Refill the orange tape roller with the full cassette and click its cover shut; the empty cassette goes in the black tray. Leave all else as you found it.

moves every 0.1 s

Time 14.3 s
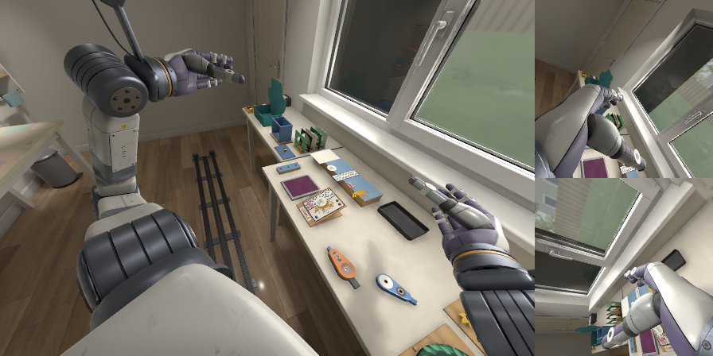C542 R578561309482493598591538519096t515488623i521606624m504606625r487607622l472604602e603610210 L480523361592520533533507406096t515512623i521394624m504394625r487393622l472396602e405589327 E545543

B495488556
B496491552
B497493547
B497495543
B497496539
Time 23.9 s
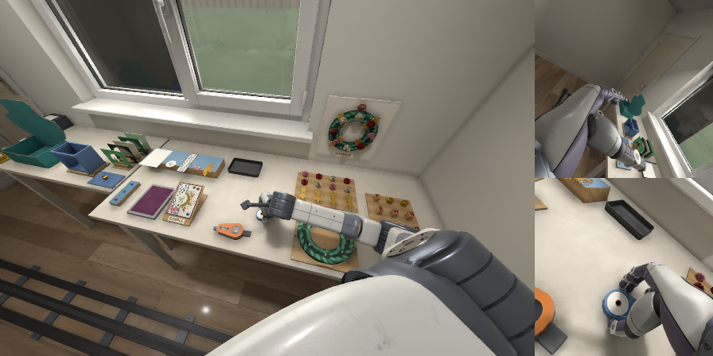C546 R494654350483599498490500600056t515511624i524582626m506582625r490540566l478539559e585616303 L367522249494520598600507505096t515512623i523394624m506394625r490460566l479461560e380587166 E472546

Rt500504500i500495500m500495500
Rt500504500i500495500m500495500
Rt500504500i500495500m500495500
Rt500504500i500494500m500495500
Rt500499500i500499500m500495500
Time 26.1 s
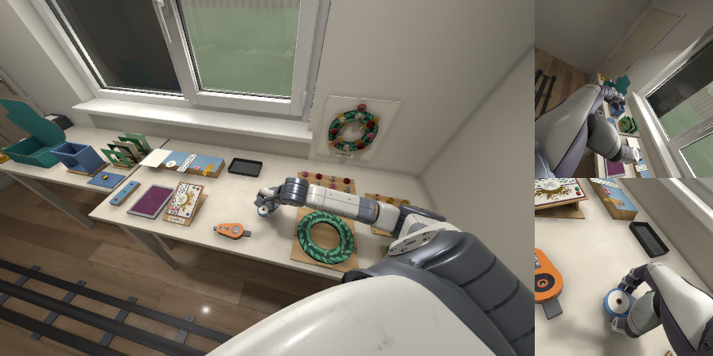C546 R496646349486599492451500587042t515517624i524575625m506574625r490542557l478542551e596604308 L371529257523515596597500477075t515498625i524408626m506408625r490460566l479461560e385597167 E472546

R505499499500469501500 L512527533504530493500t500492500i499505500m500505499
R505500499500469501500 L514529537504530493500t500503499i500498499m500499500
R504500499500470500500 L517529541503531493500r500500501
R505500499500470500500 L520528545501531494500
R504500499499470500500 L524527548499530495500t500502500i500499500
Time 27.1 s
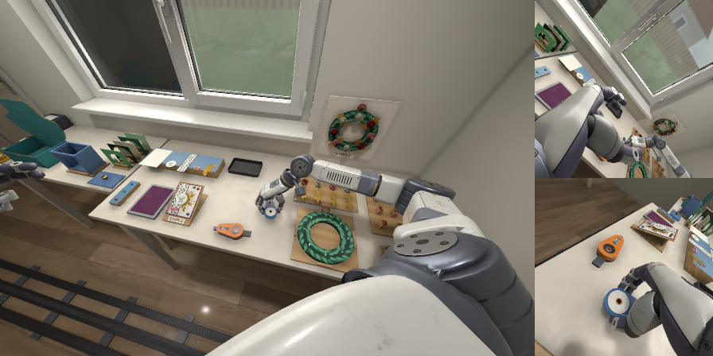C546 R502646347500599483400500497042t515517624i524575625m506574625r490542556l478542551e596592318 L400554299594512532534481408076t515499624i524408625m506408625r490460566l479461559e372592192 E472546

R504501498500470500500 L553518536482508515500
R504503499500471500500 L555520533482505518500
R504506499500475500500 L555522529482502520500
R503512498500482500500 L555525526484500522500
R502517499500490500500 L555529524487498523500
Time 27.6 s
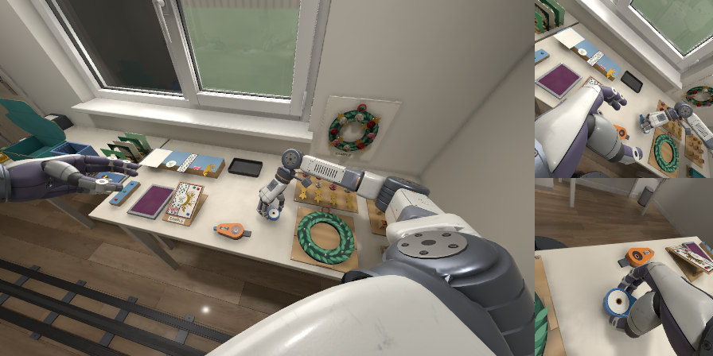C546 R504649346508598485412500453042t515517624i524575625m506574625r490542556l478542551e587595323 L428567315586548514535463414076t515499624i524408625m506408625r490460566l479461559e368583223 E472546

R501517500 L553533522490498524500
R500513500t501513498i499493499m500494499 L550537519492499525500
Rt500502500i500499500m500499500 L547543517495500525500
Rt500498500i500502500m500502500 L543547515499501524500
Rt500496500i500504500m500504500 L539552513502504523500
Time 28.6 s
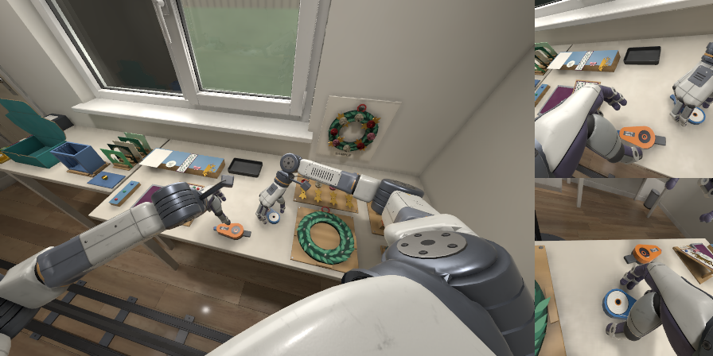C546 R504653347508599485413500450069t515504624i524589625m507589625r490540561l478540555e585597323 L465621330531595506534495406076t515499624i524408625m506408625r490460566l479461559e388588260 E472546

R500479499m500501500r500500502 L504558505504524505500
R500478500r500500502l500501503 L501549504503522503500
R500482500r500500502l500500502 L499536503502516502500
R500489500r500500502 L498521502501510501500
R500495500 L499509501
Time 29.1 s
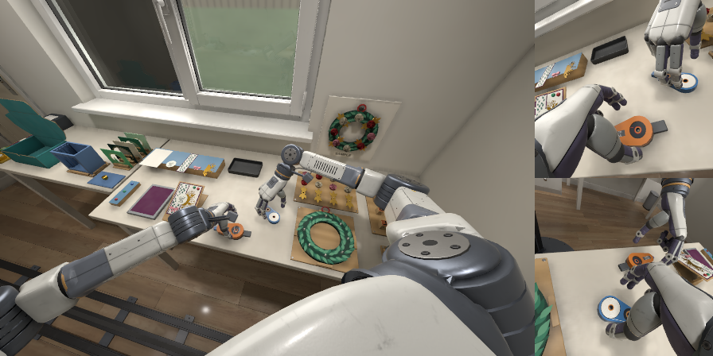C546 R504644346508599485413500450070t515504624i524589625m507589625r490540565l478539559e587594324 L466644331525597500501500400076t515499624i524408625m506408625r490460566l479461559e388593256 E472546

Rr500500501
hold
hold
Rt502501501i500502500
Rt523512501i501514497m500508501r500499503
Rt548538491i502531490m499521500r499504527l501498509
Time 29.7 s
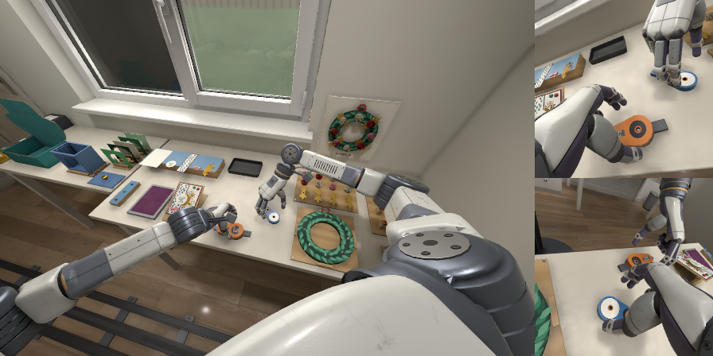C546 R504643347508599485413500450071t530511626i525598624m507595626r491539568l479539560e586594324 L466644331526597500500500400076t515499624i524408625m506408625r490460566l479461559e387593255 E472546

Rt552562473i502539482m499545491r494540553l494516537
Rt527575457i501535478m498548482r491593535l482558541
Rt494565458i500519486m498537479r491598501l479578517
Ri500509492m499518486r498563478l487561491
Rt491513491m500506494l496528484
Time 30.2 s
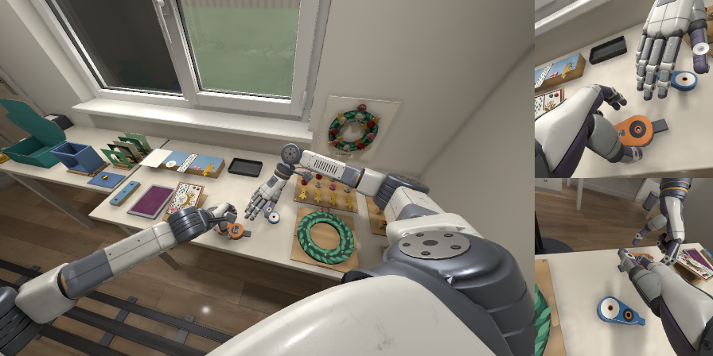C546 R504643347508599485413500450029t561601575i526639601m504651604r481642601l460614593e586594324 L466644331526597500500500400076t515499624i524408625m506408625r490460566l479461559e387593255 E472546

Rt497497504i495486513m500486511r502499500l500509492
Rt495482512i491453527m499442522r503461520l501489507
Rt484469513i492424524m500405496r506415508l509450514
Rt473459505i496432510m502415461r507410470l516424488
Rt471462495i500454498m503455450r505442448l515440463
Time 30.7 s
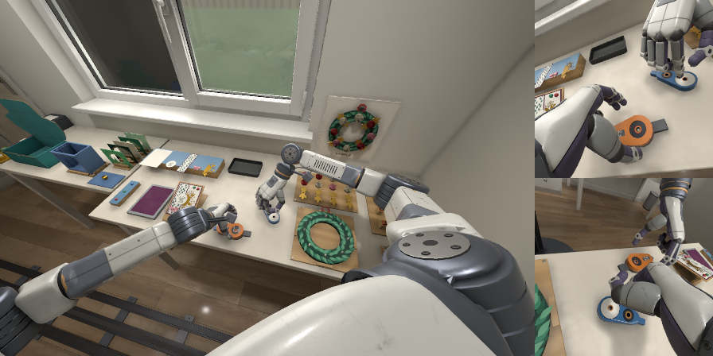C546 R504643347508599485413500450000t539565588i516561628m505548593r489547593l469550592e586594324 L466644331526597500500500400076t515499624i524408625m506408625r490460566l479461559e387593255 E472546

Rt478474492r502481464l512475461
Rt489487496i501491498m500499491r501497488l504496482
Rt496496498i500496499m500500498r500500494l501499494
R499498500499501499500t498498499l500500496
R496492502497504497500t498498499l500500497
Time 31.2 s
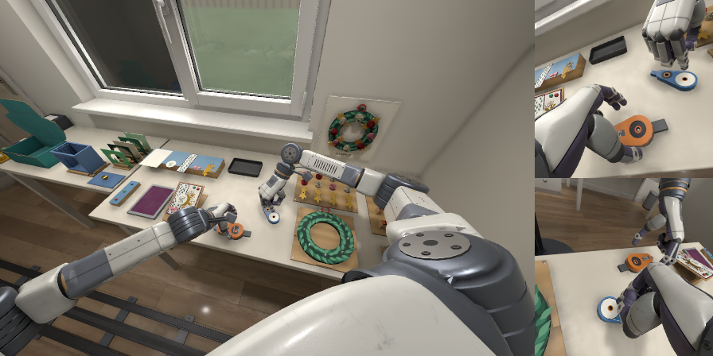C546 R504643347509598484413500451000t523545581i517549625m506544575r490540566l478539560e586594324 L466644331526597500500500400076t515499624i524408625m506408625r490460566l479461559e387593255 E472546

R491485504493508495500
R486477507490513492500
R482471509487517489500t499500500e481492515
R480466510487521486500
R479465510489522484500
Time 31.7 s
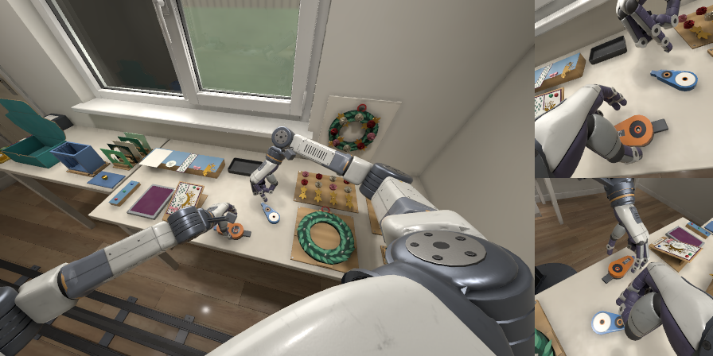C546 R496628350519590461403510477000t521544580i517548625m506544575r490540566l478539560e578591331 L466644331526597500500500400076t515499624i524408625m506408625r490460566l479461559e387593255 E472546

R480467510492522483500
R482469509495523482500
R484472508498523481500
R486474507502523480500
R489478506506522481500
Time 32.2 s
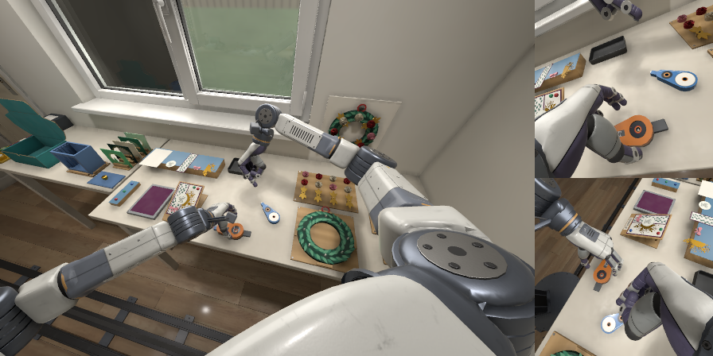C546 R488613354528580447410542516000t521544580i517548625m506544575r490540566l478539560e567583338 L466644331526597500500500400076t515499624i524408625m506408625r490460566l479461559e387593255 E472546

R493481505510521482500
R497485504514520483500
R500488503517519484500
R504491502519519486500
R508495501521517488500
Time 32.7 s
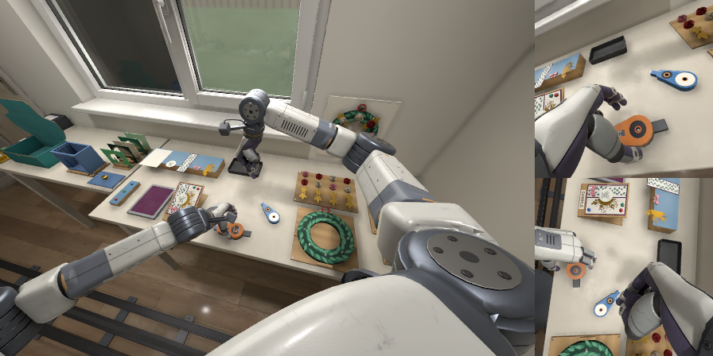C546 R488606356534585460438553558000t521544580i517548625m506544575r490540566l478539560e564574342 L466644331526597500500500400076t515499624i524408625m506408625r490460566l479461559e387593255 E472546

R513498500524515491500
R516502499526513495500
R521506498528511499500e527497493
R525511498528507503500e534498489 L500500500
R528515497528503508500
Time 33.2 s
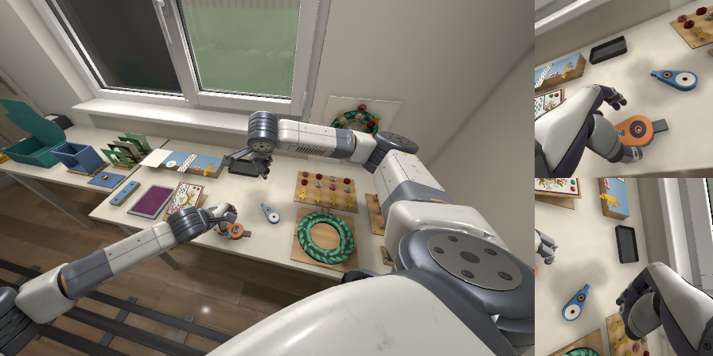C546 R498610357532595497453518587000t521544580i517548625m506544575r490540566l478539560e575572339 L466644331526597500500500400076t515499624i524408625m506408625r490460566l479461559e387593255 E472546

R527519494525500513500
R524522491522496517500
R515525489519492518500
R502530485515489517500
R488533480511487516500
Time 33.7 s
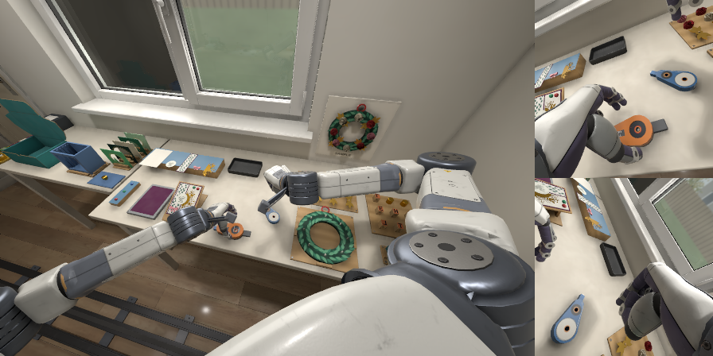C546 R504623352501595532445474579000t521544580i517548625m506544575r490540566l478539560e599575324 L466644331526597500500500400076t515499624i524408625m506408625r490460566l479461559e387593255 E472546

R477533473507485516500
R470532466503482515500 L500503500
R467532463498479513500 L501508499499501500500
R469532465493477510500e496512498 L503513499
R474532472490478507500e494507502 L503516500
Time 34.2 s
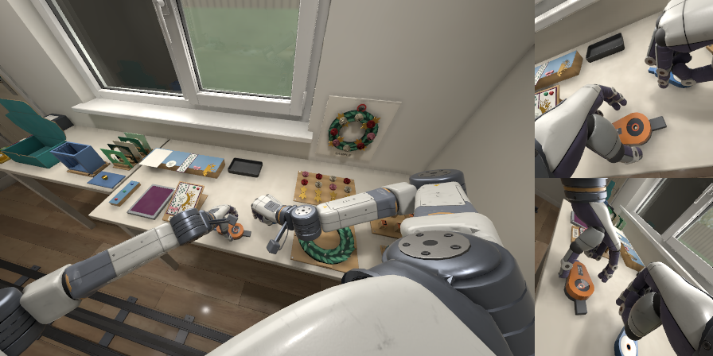C546 R488640334469592524428461558000t521544580i517548625m506544575r490540566l478539560e601584319 L467648331526597499499500400076t515499624i524408625m506408625r490460566l479461559e388594255 E472546

R480528481490481504500 L504516500
R487520489492486502500 L503514500
R493511494495492501500 L502510500t500494500i500506500m500505500
R497505498
Lt500494500i500506500m500505500
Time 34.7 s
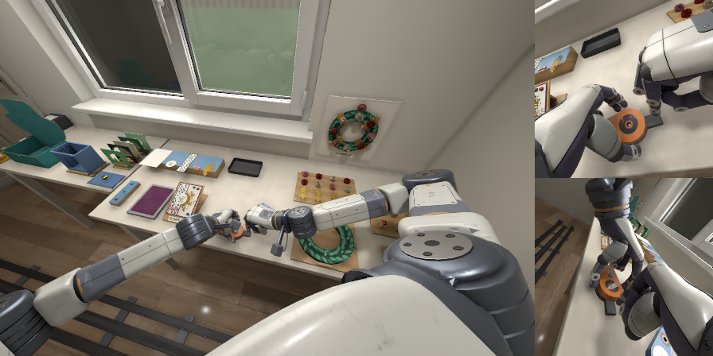C546 R483648329464593509420464549000t521544580i517548625m506544575r490540566l478539560e598585320 L468653331526597499499500400066t515494624i524413625m506412625r490460566l479461559e390597255 E472546

L500500500t500495500i500506500m500505500
Lt500495500i500506500m500505500
Lt500495500i500505500m500505500
Lt500495500i500505500m500505500
Lt500501500i500500501m500505500
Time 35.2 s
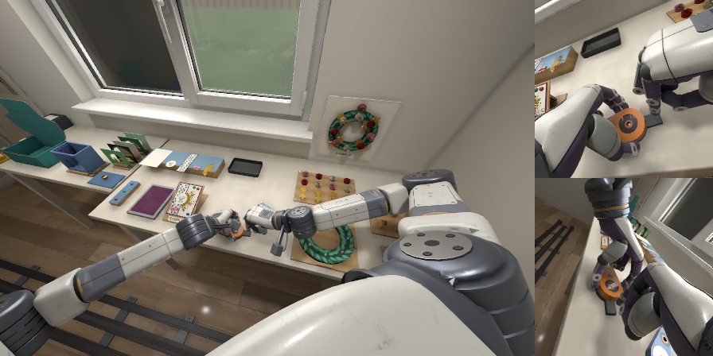C546 R483648329464593509420464549000t521544580i517548625m506544575r490540566l478539560e598585320 L468653331526597499499500400055t515489624i524419625m506419625r490460566l479461559e390597255 E472546

Lm500505500
Lt501486499i499507500m500506499r500499499
Lt502465493i499517497m500513496r500500497l500499498
Lt504450484i498524494m500521493l501500497
Lt504451483i498524494m500523492r500500497l501499497
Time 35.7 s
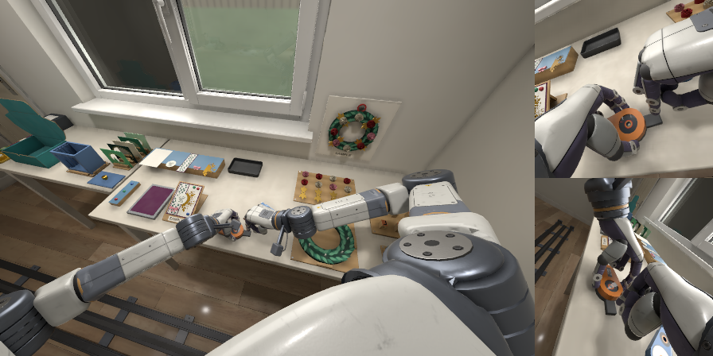C546 R483648329464593509420464549000t521544580i517548625m506544575r490540566l478539560e598585320 L468653331526597499499500400050t515486624i524421626m506421625r490460564l479461557e390597255 E472546

Lt505450481i498527493m499525491r500500497l501499498
Lr500500497l501500498
Lr500500497l500500498
Lr500500497l500500498
hold
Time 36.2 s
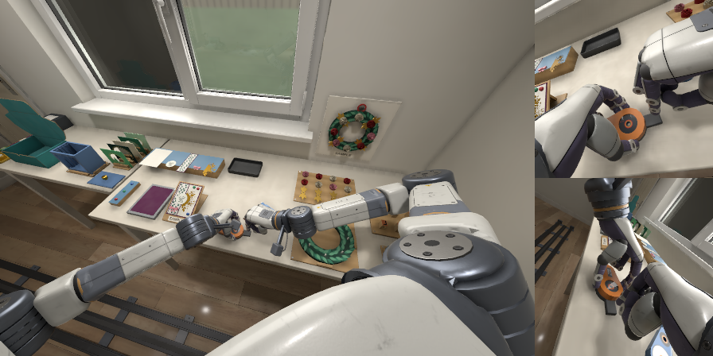C546 R483648329464593509420464549000t521544580i517548625m506544575r490540566l478539560e598585320 L468653331526597499499500400050t515486624i525421626m506421625r490460559l479460554e390597255 E472546

R496503501500499500500 Lr500499498l500499498
R492508503500498500500
R491513503
R493515503500499499500 Lr499499499l500499499
R497515501
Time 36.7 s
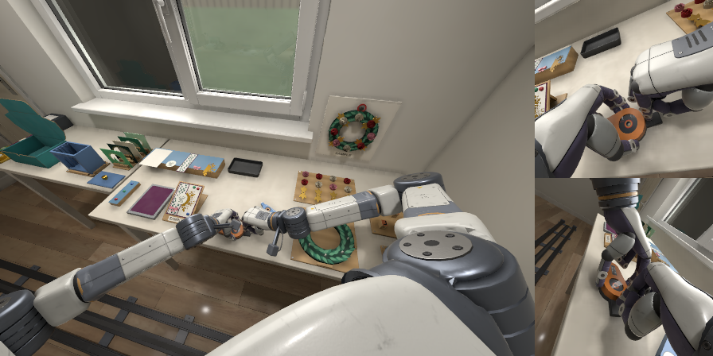C546 R479653330464593508419465547000t521544580i517548625m506544575r490540566l478539560e595589321 L468653331526597499499500400050t515486624i525421626m506421625r490459557l478459552e390597255 E472546

R500515499 L500499500
R503516499 L500498500i496527493r500499499
R504523498 L501497501
R503524499 L501495501
R503524500 L500492501
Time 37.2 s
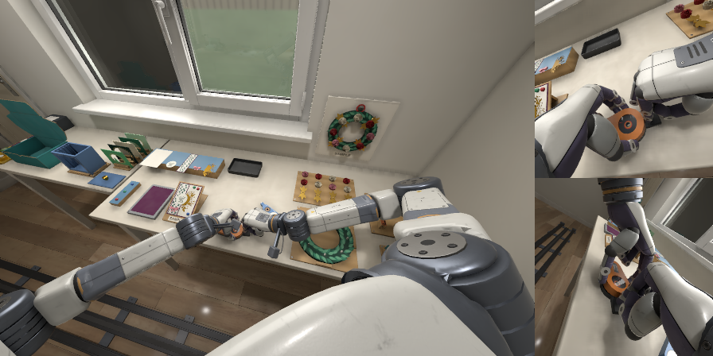C546 R479654331462592510420462546000t521544580i517550625m506544575r490540566l478539560e595591320 L468652332525597500499500400050t515486624i523421626m505421625r490458556l478458551e389597256 E472546

L500492502
L500495503
L499497503
L498497503
Ri501497499 L498498503
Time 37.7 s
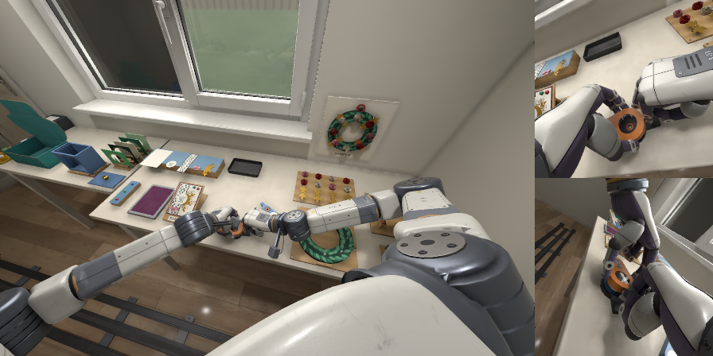C546 R479654331461592510420461546000t521544580i517550625m506544575r490540566l478539560e595591320 L468648332526597500499500400050t515486624i523421626m505421625r490458556l478458551e389595257 E472546

hold
Ri501496499
Ri501495498
hold
Ri501494498
Ri501495498 L499501503t504452483i498526494m501524492r500499499
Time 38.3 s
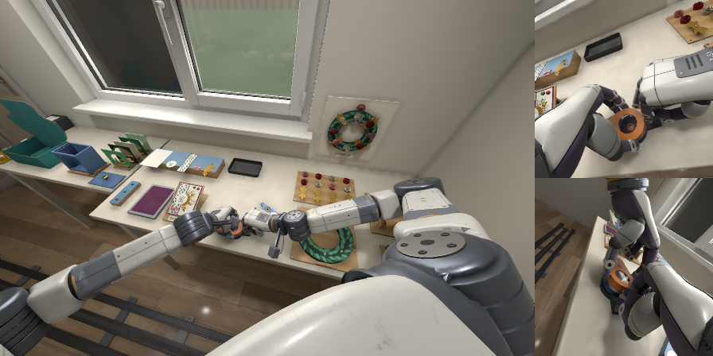C546 R479654331461592510420461546000t521544580i517550625m506544575r490540566l478539560e595591320 L468648332526597500499500400050t515486624i523421626m505421625r490458556l478458551e389595257 E472546

R501519501i501494498 L498494503500500499500t503460488i499522496m501520494l500500499
R500513501i501494498 L496483503500500498500t502467492i499518497m501516496
R498506502 L488469504500500495500t502472494i498515497m500514496
R498499503i501493498 L479458505499500490500t501476495i498513498m500512497
R500490501498502499500e500491505 L465456505499500484500t501478496i498512498m500511497
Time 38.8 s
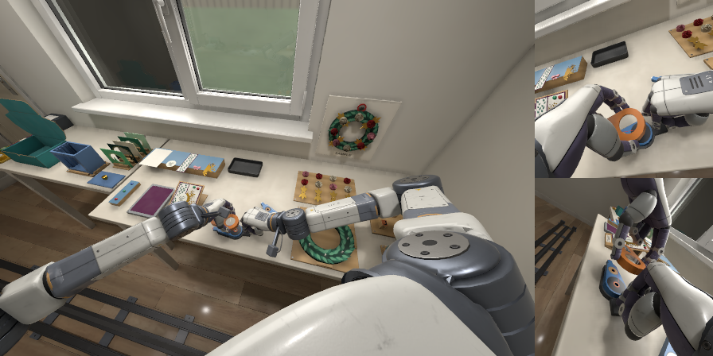C546 R479653330464593509419464547000t521544580i518546624m506544575r490540566l478539560e594590320 L464636332533595500499500400051t515487624i524421626m507421625r490457556l478458550e383589253 E472546

R503481498497504501500e505488502 L454461506500500479500t501479497i499511499m500510498e469480464
R503480498494510504500i500501501e507494497 L448473506500499476500t501480497e474488461
R501487499490517507500i499503501e505505493 L449487506500499476500t501481497i499510498m500509498e482497465
R500494501487521509500i499504501 L459496506500499480500
R499496501487522509500i500502501 L471498506501499486500t502482498i498509499
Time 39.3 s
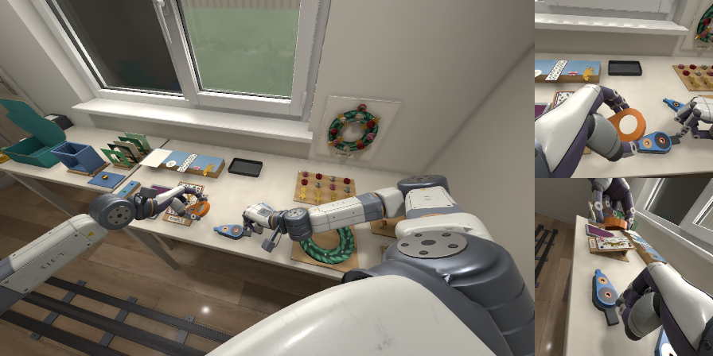C546 R480646330457590505435466568000t521544580i518545624m506544575r490540566l478539560e597590319 L441623335566575500500500400052t515488624i524421625m507421625r490457556l478458550e372584237 E472546

R498497501487523509500 L485499503501500492500m500508498
R498497500487523509500 L496500500500500497500
R498498501486522509500i499501500 Lt501482498i499509499
R498499501486522509500
R498499501487523509500e490519492
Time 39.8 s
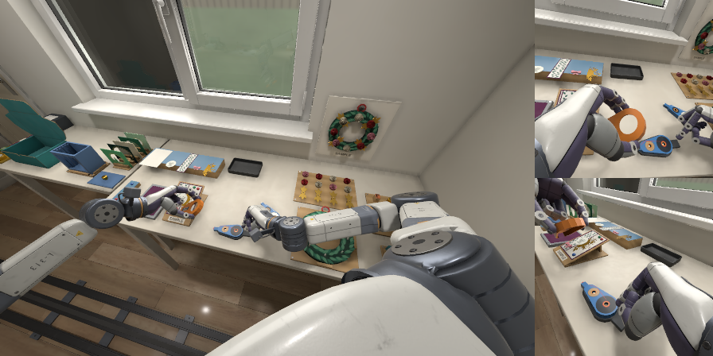C546 R478644330444583503474479594000t521544580i518546624m506544575r490540566l478539560e594600314 L437623336571571501501500400052t515488624i524421626m507421625r490457556l478458550e372586234 E472546

R498498500487523509500i500502501
R497498500488520508500i500502501
R498500500489518507500
R498500500492514505500
R499500500495509504500
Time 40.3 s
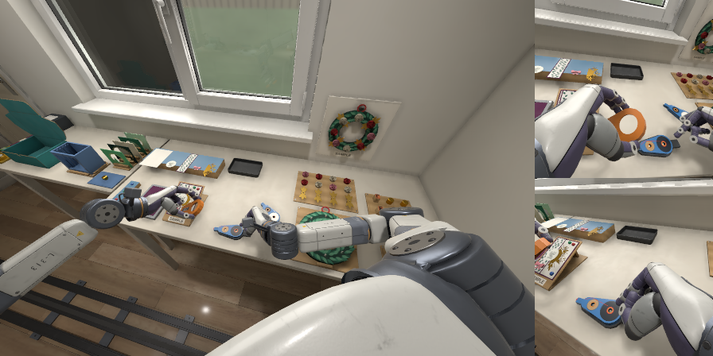C546 R477644331435575508510497599000t521544580i518548624m506544575r490540566l478539560e588609309 L437623336571571501501500400052t515488624i524421626m507421625r490457556l478458550e372586234 E472546

R499500500497504502500
R500500500
hold
hold
Rt500500501i499502501
Rt500499513i498514503
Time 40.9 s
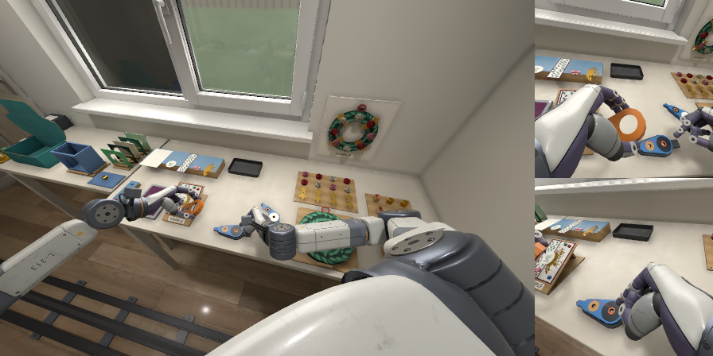C546 R477643330434574509513500599000t521544581i517548625m506544575r490540566l478539560e588610309 L438623336571571501501500400052t515488624i524421626m507421625r490457556l478458550e372586234 E472546

Rt497486535i497534504
Rt495459541i497546501l501500500
Rt495448527i499543497
Rt497459508i500525496
Rt499481499i501514496
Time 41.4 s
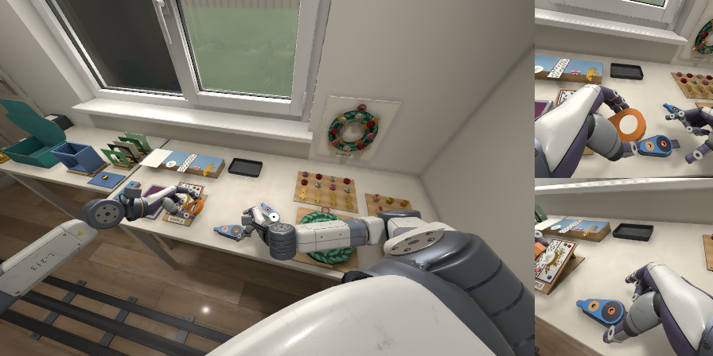C546 R477643330434575509513500599066t515492624i515601625m506544575r490540566l478539560e588610309 L438623336571571501501500400052t515488624i524421626m507421625r490457556l478458550e372586234 E472546

Rt500493498
hold
hold
hold
hold
hold
